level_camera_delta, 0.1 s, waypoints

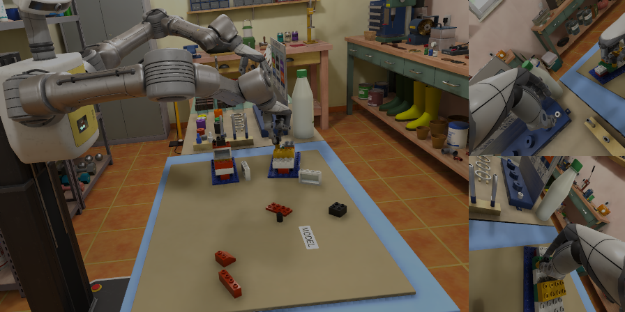R 98 427 1178, 0 100 0, 65 -1 76, 2, tips 17 38 134, 17 65 135, 7 48 67, -11 47 60. L 50 292 1445, 0 100 0, -99 0 17, 44, tips 14 -21 134, 26 -81 135, 7 -81 135, -11 -44 71. Base. Camera 520, -4 37 93, 100 9 0

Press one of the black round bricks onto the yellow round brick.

R501499501500500500498t502511496i502489496m500500500r500499500 L500501500500501500499t500500500i500499500r500500499 B500501500
